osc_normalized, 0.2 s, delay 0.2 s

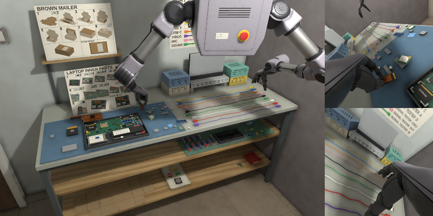R 320 -370 173, 0 0 -100, 97 25 0, 96, tips 15 -12 123, 26 105 124, 5 106 125, -16 106 122, -40 102 103. L 279 403 58, -1 2 -100, -25 97 2, 0, tips 15 -40 124, 21 -58 126, 5 -44 63, -12 -42 56, -28 -40 51. Base. Camera -1025 301 814, 86 -2 -52, -2 -100 0

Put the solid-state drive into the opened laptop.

[0.000, 0.000, 0.000, 0.000, 0.000, 0.000, -1.00, 0.000, 0.000, 0.000, 0.000, 0.000, 0.000, 0.000, 0.000, 0.000, 0.000, 0.000, 0.000, 0.000, 0.000, 0.000, -0.128, 0.053, -0.005, -0.003, 0.003, -0.227, 1.00, 0.000, 0.000, 0.000, 0.000, 0.000, 0.000, 0.000, 0.000, 0.000, 0.000, 0.000, 0.000, 0.000, 0.000, 0.000, 0.000, 0.000, 0.000]
